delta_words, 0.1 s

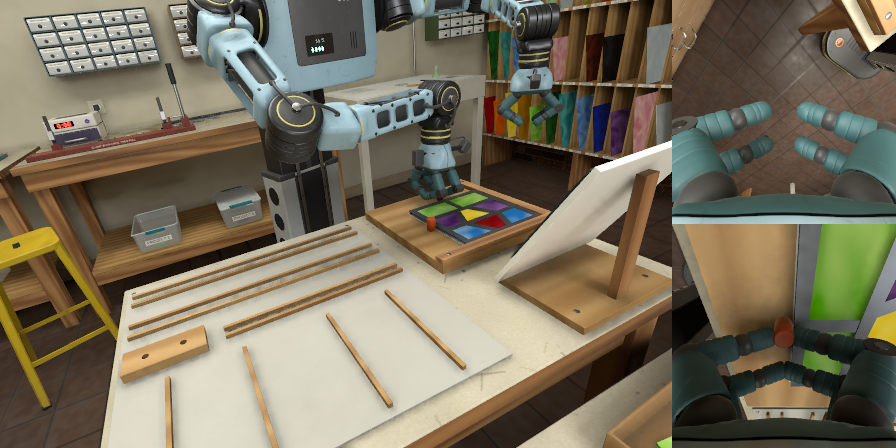R 173 338 756, -6 100 -3, 42 0 -91, 8, tips 19 -12 106, 19 12 107, -19 5 107, -19 -5 106. L 427 231 883, 0 100 0, -94 0 35, 20, tips 19 18 109, 19 -18 109, -19 -18 109, -19 18 109. Base. Camera 1211, -6 43 90, 99 13 0

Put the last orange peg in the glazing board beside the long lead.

R right 1 tipright 1 close 8t500513491i500480482m500482482r500518482 L right 0 open 1t500500500i500500500m500500500r500500500 B500500500
